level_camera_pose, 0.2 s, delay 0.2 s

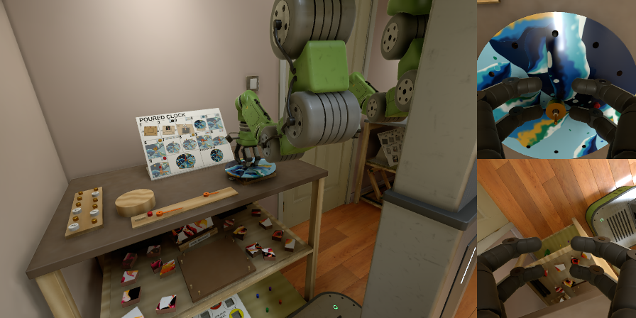R 508 286 1004, 0 100 0, 1 0 -100, 30, tips 18 -23 131, 18 23 131, -18 23 131, -18 -23 131. L 14 330 819, -6 100 -3, -43 0 90, 31, tips 18 23 131, 18 -23 131, -18 -23 131, -18 23 130. Base. Camera 1211, -2 34 94, 100 5 0
R627572501500600500501500400030t500500500i500500500m500500500r500500500 L503582455494600497457500590031t500500500i500500500m500500500r500500500 B500500500

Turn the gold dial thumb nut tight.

L507582452498600493403500523030m500500499
